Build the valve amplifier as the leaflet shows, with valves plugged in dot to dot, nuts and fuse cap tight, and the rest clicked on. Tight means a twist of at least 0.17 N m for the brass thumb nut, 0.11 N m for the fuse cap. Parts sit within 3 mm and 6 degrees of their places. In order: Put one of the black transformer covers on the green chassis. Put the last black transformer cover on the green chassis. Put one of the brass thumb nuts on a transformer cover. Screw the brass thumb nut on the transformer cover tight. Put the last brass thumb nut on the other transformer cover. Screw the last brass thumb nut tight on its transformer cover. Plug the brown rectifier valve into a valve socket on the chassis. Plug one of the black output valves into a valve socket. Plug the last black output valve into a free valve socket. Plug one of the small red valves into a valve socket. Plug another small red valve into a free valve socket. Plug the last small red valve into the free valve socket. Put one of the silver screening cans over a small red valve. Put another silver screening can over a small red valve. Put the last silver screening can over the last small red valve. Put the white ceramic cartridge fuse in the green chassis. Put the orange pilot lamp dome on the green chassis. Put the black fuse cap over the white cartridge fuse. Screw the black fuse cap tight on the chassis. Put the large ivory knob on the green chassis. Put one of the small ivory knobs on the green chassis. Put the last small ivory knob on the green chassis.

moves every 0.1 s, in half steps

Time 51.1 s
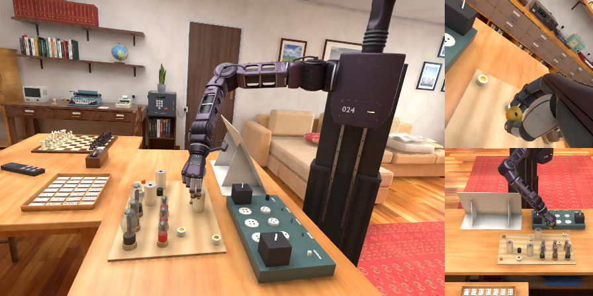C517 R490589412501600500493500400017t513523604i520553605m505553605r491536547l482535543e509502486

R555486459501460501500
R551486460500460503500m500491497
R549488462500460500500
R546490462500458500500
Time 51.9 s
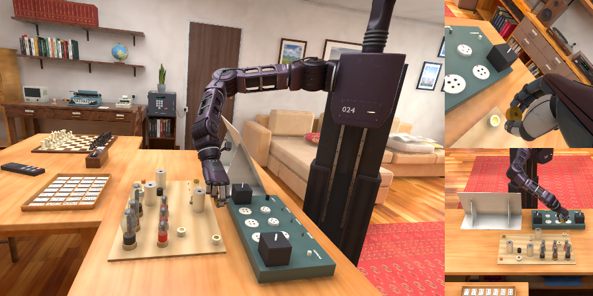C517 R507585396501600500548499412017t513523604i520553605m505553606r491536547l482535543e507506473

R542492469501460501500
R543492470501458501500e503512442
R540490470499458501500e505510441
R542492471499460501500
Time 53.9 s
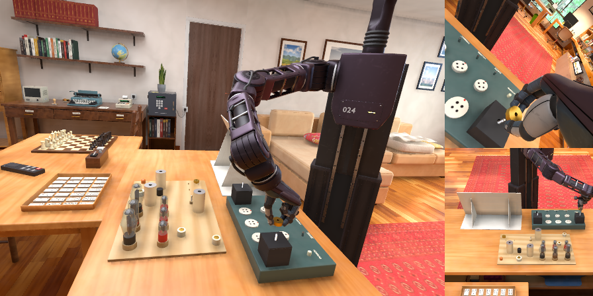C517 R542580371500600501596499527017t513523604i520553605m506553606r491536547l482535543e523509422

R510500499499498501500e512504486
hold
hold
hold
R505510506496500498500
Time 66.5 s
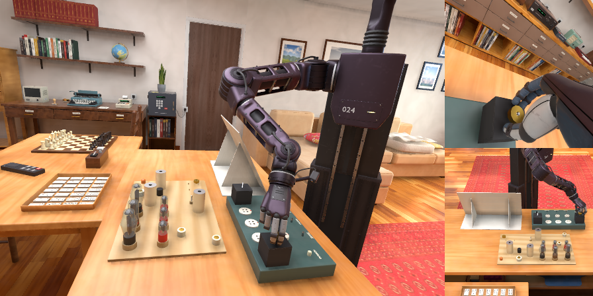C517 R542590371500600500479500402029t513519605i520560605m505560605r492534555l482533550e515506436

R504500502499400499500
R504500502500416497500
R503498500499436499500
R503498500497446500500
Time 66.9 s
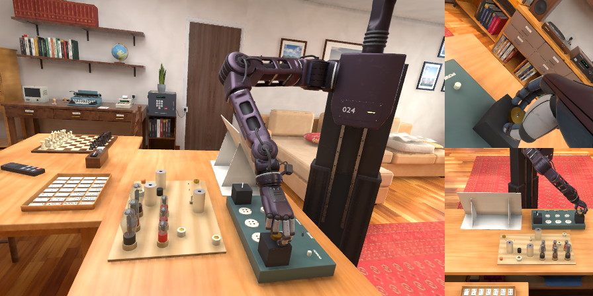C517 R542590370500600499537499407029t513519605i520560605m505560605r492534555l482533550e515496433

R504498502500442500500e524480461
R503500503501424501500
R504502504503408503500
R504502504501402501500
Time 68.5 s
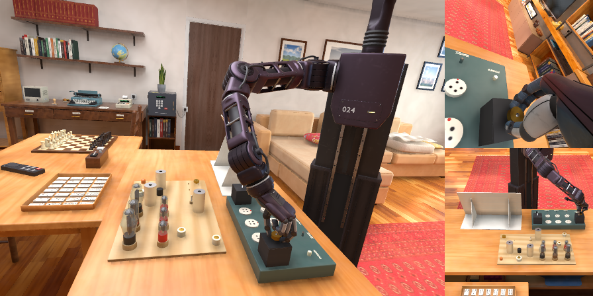C517 R542590371500600500588500453017t512523604i520551605m505553605r492534554l482533549e518502430

R506498500500582500500t503520493i498490496m499489495l500500498
R506498500499564501500r500500498l500500498
R506498500499546501500r500500498l500500498
R506498500500536500500r500500498l500501498
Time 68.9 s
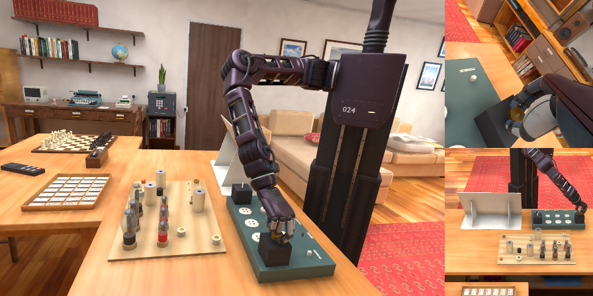C517 R542590371500600500561500421016t513523604i520551605m504553605r492534552l482533546e517495430

R506498500499534499500
R506498500497536500500i498490497r500500498l500501498e499498501
R506498500499548501500e496504507
R504498502501560501500e490516515
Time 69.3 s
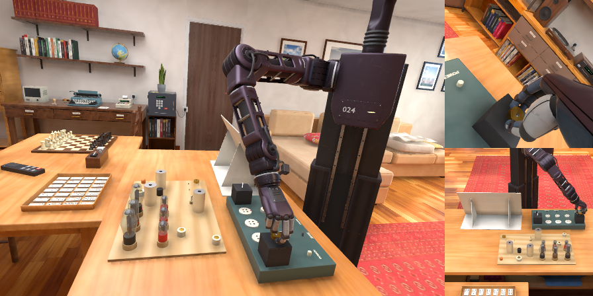C517 R542590370500600499534499406016t513523604i519551605m504552605r492534549l482534544e518492428

R504498502503570500500t502520493r500501498l500501499e485528525
R504500502500578500500e487546526
R504500502500584500500
R503500503500588500500
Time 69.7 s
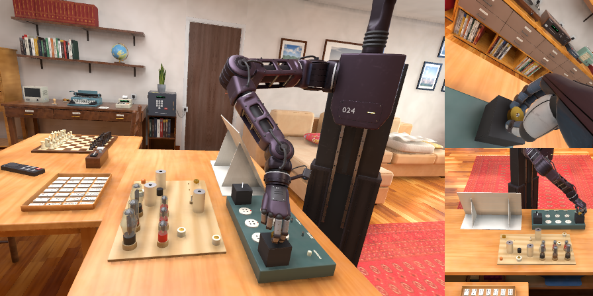C517 R542590370500600500489500401016t512523604i519551605m504553605r492535547l482535543e516500432

R506500503501590501500t502519494i499489496r499501500
R506500503501590501500e521530472
R506500503500588500500e528524463
R506500503499586501500
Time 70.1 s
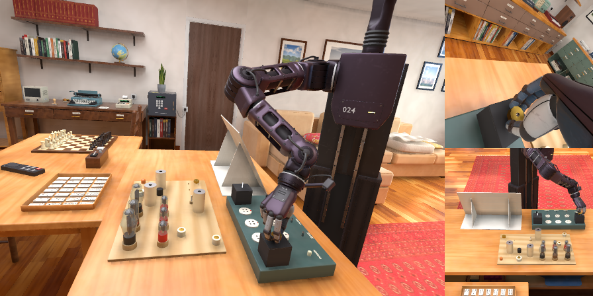C517 R542590370501600500428501430016t512524604i521551605m504553605r491535547l482535543e521507426

R506500503500572503500t501510498i499495498m500494498e528510465
R505498506501544501500t499500500i499500500m500499500e519494474
R505500506500518500500t500498500i500502500m500502500e506488489
R504500504t500496500i500503500m500503500
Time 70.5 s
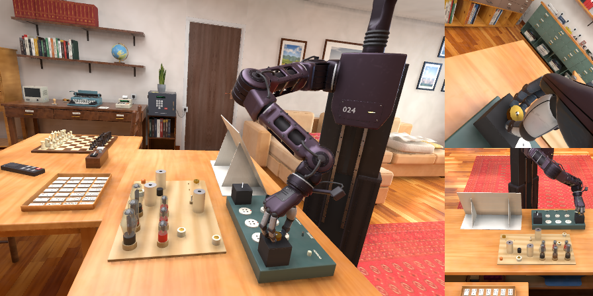C517 R542590371500600500409500459020t512523604i521554606m505556606r491536547l482535543e525507420

Rt500494500i500506499m500504499r500500501l500500501
Rt500497500i499506499m500504499r500499504l500500503
Ri498505499m500502499r500499503l500499503
R504502499499494501500i499501500m501500500r500499505l501498504
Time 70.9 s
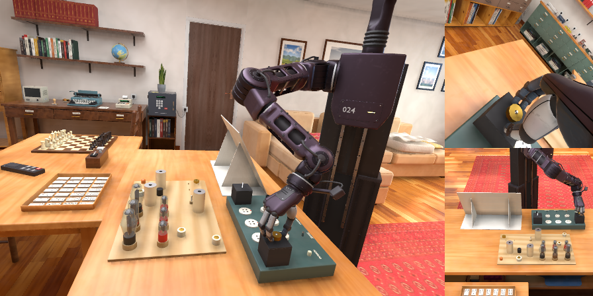C517 R542590371500600500409500459029t512519604i520561605m505560605r491535550l482535545e526507419

R504502499499462501500r500499504l500499503
R503502500500426500500r500500504l500500501
R503500503500404500500r500500502l500500501e448488571
R504500504500398500500e447504586
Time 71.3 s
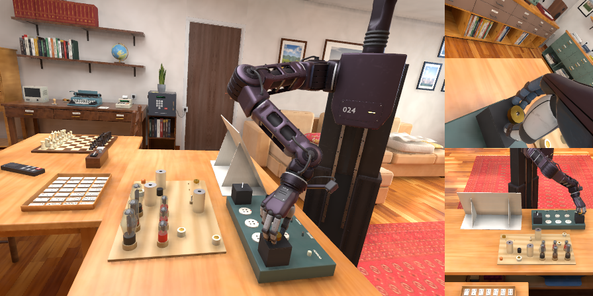C517 R542590370500600500433500426029t512519604i520560605m506560605r491534555l482534548e520505426

R504500502500400500500
R503500500499400501500l500500501
R504500499499398499500
R504500502499402499500e499450493
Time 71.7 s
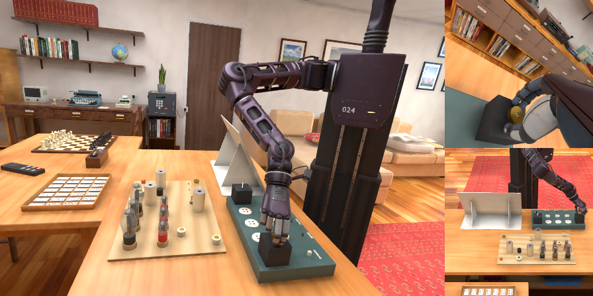C517 R542590371499600500497500400029t512519604i520560605m506560605r491534555l482533549e514502435

R504498502499420499500
R503498503500440500500
R504500502500452500500
R506500500499456499500
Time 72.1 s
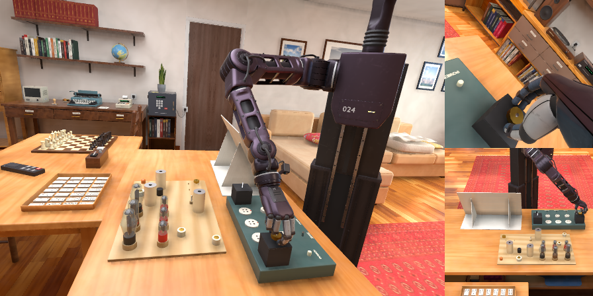C517 R542590370500600499542500409029t512519604i520560605m506560605r491534555l482533549e516494431

R504500502500444500500e512500475
R506500503500424500500
R503502506503408503500t500501500
R506502503501400501500
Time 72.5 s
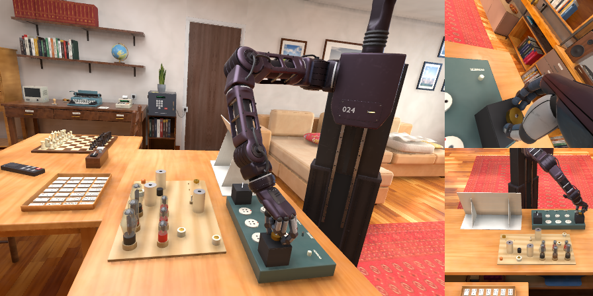C517 R542590370500600499580499441029t512518604i520560605m506559605r491534555l482533549e520494425

R506500503501400501500t500505500i500496500m500496500l501499501
R504500504503400500500e519602493
R505498506501422499500t500499500i500496500m500496500
R495502510503460503500i500496500m500496500
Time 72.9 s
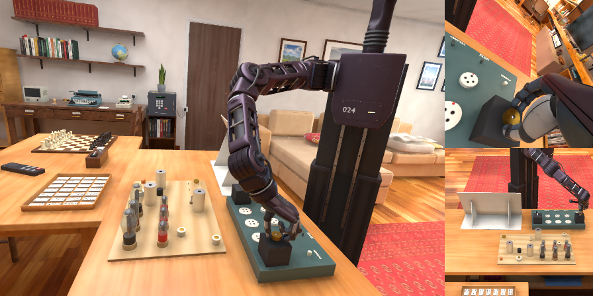C517 R542590370501600499600499501026t513518605i520556605m506556605r491534555l482533550e524506421

R503500506501486501500i500496500m500496500
Ri500496500m500501500
R506502503500518500500i500496500m500501500
R503502503500552500500i500496500
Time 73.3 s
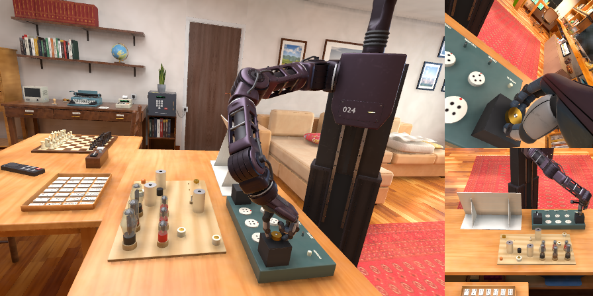C517 R542590371501600500600499507023t513518604i520553605m506554605r491534555l482533550e524507421

R503500503500578500500t500506499i500499499m500497499
R503498503500588500500t501515497i499495498m499493498r500500498l500500498
R504498502499588501500t502522494i498492497m499490496
R506500500499588501500i498490497m499489496r500500497l501500498
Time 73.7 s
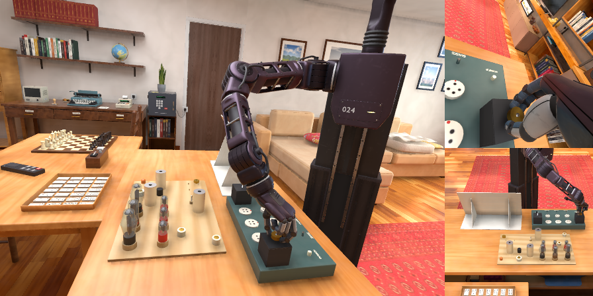C517 R542590371501600500590500456017t513523604i520551605m505553605r491534554l482533549e517502430

R506498500500578500500t502519494i498489496m500488495l501501498
R506498500500562500500m500488495r500500498
R506500500500546500500r500500498l500500498
R506498500500538500500t502520493r500500498l500500498
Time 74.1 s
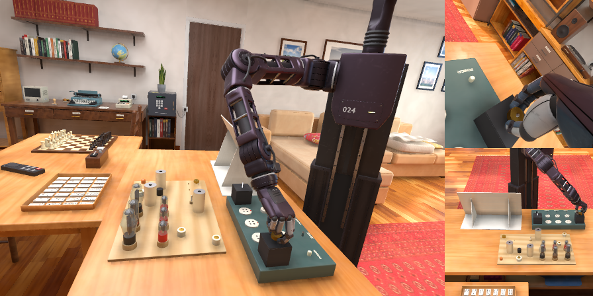C517 R542590371500600500555500417016t512523604i520550605m506553605r492534551l482533547e517495430

R506498500500540500500
R504500502499548501500r500500498l500500498e500498500
R504500502499558501500e488518517
R503500503501568501500t503522493i499492498r500501498l500501498e484530526
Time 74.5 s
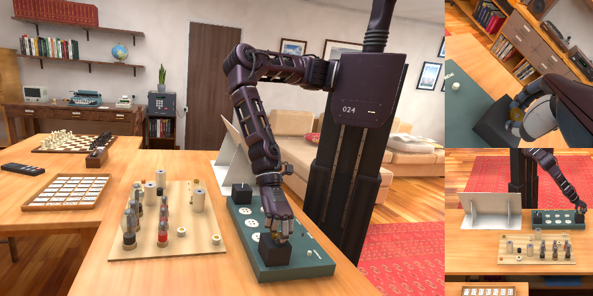C517 R542590370500600499531499405016t512523604i520550605m506552605r492534549l482533545e518492428

R504500502500576500500e482550533
R503500503500584500500
R504502504500588500500
R506502503501588501500t502519493i498490495m499487494r500501499l500501500
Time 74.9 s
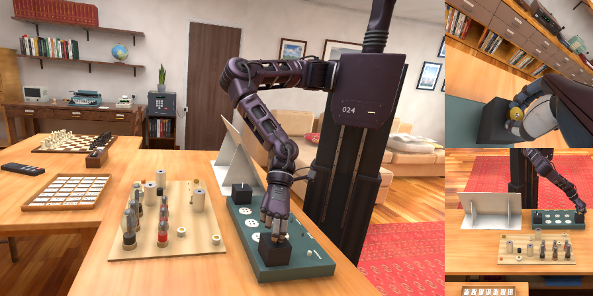C517 R542590370500600499469500405016t513524604i520550606m506553605r492534548l482534543e516502431

R506502503501588501500e521530472
R506502503500588500500
R506500503500588500500e529526464
R507500504500578500500t501512497i498494498m499492497e529510461
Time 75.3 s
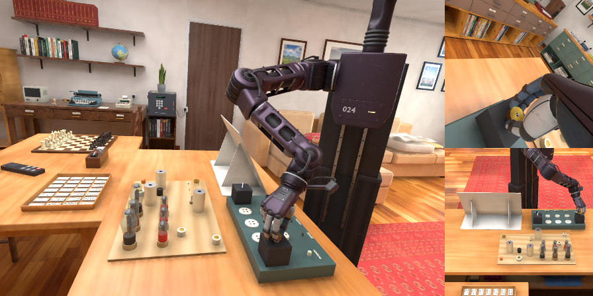C517 R542590370500600500426500433016t513524604i521551605m506553605r492535547l482535543e522508424

R507500504500550500500t500502500i500499500m500498500e522494468
R505500506500522500500t500498500i500501500m500501500e509490486
Rt500496500i500503500m500503500
Rt500494500i500505500m500505499r500499501l500499501
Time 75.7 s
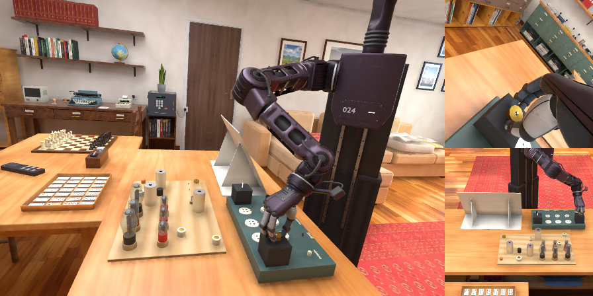C517 R542590371500600500409500459021t513522604i521555605m506557606r492535547l482535543e526507419

Rt500496500i499505500r500498503l500500502
Rt500499500i499505499r500499505l500499503
R504502499500498500500i499503500
R504502499500468500500i500501500r500500502l501498504
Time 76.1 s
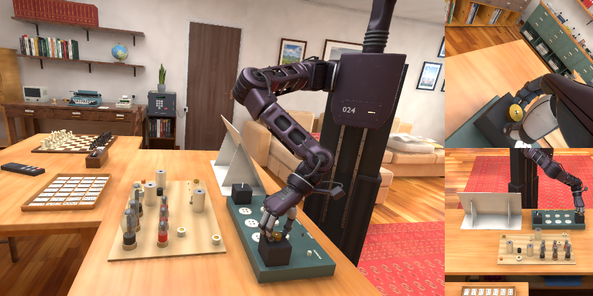C517 R542590371500600500409500459029t513519604i520560605m506560605r492534551l481534546e526507419

R503502500500432500500r500500502
R503500503500406500500i500499500m500499500e451488565
R503500503500400500500r500500502l500500502e448506582
R504500502497400500500r500500502e452506584
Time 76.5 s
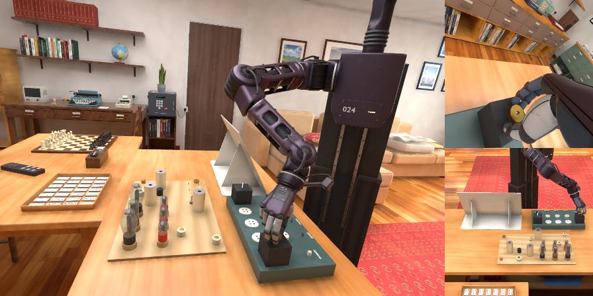C517 R542590371500600501444501417029t513519604i520560605m506560605r492534554l482533549e518506429

R504500502497398500500e463498571
R506498500497398500500
R506500500499400499500
R504500499499418499500
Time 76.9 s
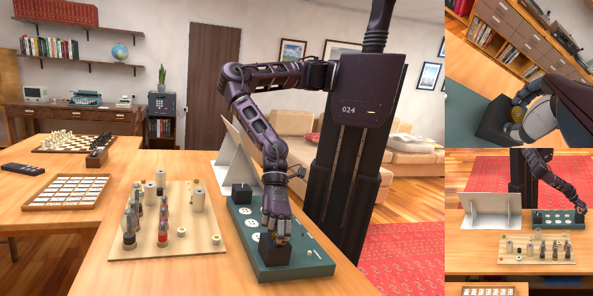C517 R542590371500600500511500401028t513519604i520560605m506560605r492534555l482533550e514502437

R503498500499442499500
R504498502500456500500
R504498502500462500500
R503500500500462500500e516482468
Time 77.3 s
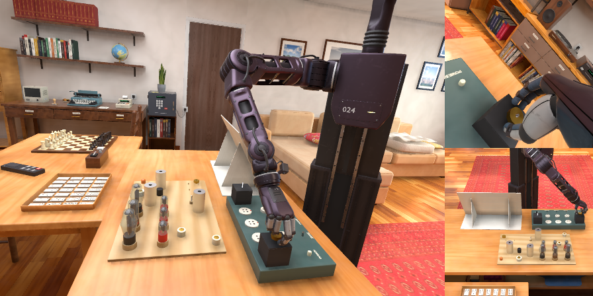C517 R542590370500600499545499411028t513519604i520560605m506560605r492534555l482533550e516495431

R504502502500446500500e511502479
R505504506501422501500
R504502504501406501500
R504498502500402500500m500499500
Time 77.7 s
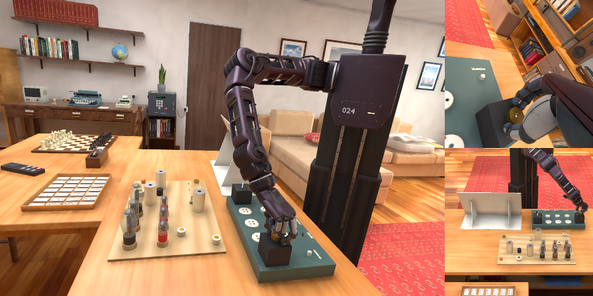C517 R542590370500600499582499442029t513519604i520560605m506560605r492534555l482533550e520495425

R506500503500400500500t500504500i500496500m500495500e520576478
R507500504501400501500e523596484
R501502510504426502500t499500500i500496500m500495500
R505500506503464500500t499499500i500496500m500495500
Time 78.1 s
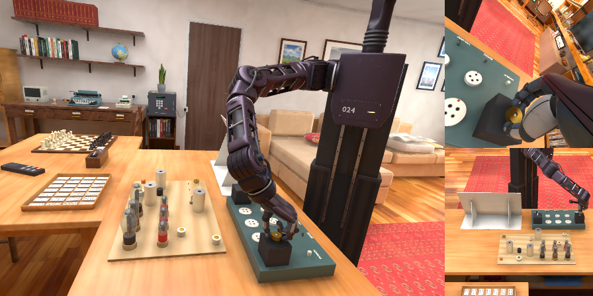C517 R542590370500600499600500498023t513520604i520557605m506555605r492534555l482533550e524507421

Ri500496500m499500500
R507500504i500495500
R504500504500522500500i500495500m500501500
R503502503500554500500t500501500i500499500
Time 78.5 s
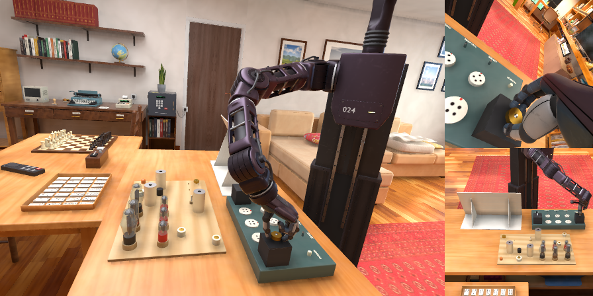C517 R542590371501600500600499503022t513518605i520551606m505554605r492534555l482533550e524507421

R503500503499580501500t500510498i499497498m500496498r500500499l500500499
R503500503499588501500t501518496i498494497m500492497r500500497l501500498
R504498502500588500500t502523493i498490496m499489495
R506498500500586500500t503519494r500500498l501500498
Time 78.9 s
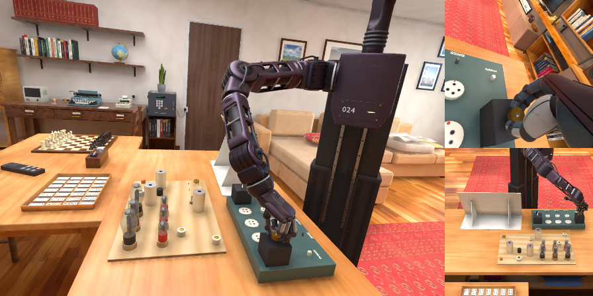C517 R542590371500600500586500448016t512523604i520551605m505553605r492534553l483533548e517502430

R506498500500578500500t503519494i498489497m499488495r500500498l500500498
R506498500499562501500m500488495r500500498l500500498
R506498500499548501500i498489496r500500498l500500498
R506498500499544499500r500500498l500500498
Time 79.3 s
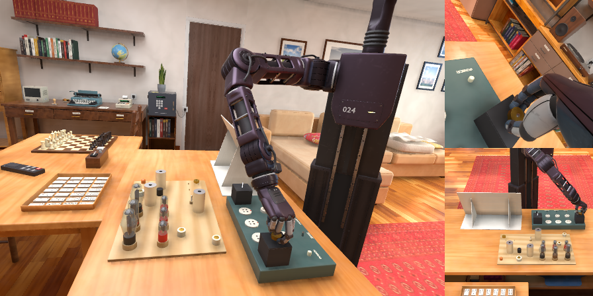C517 R542590371500600500553500415016t513523604i520550605m505553605r492534551l482533546e517494429

R504498499499548499500e503494497
R504498502500554500500r500501498l500501498
R504498502501558501500e488520517
R504500502501568501500e485534525
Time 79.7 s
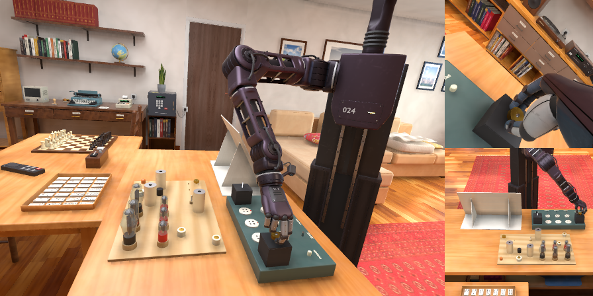C517 R542590370500600500520500402016t513523604i520550605m506553605r492534548l482534544e517493429

R504500502500578500500e487550526
R503500503500586500500t502520493r499501499l500501499
R503500503500588500500
R504500504499588501500
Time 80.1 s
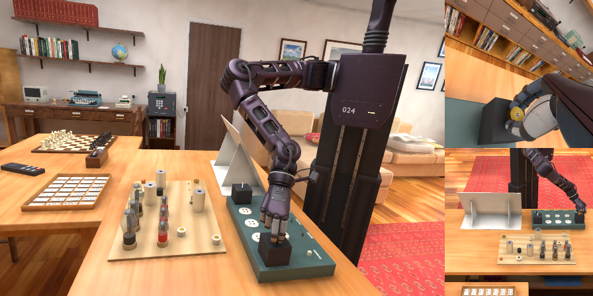C517 R542590370500600500464500407016t512523604i520550605m506553605r491535547l482535543e517503431

R504500504499588501500e522528471
R504500504500590500500
R506500503501588501500t502516495i498490497m499488495r500501500e534518457
R506500503501568501500t501508498i499495499m499495498e528502463
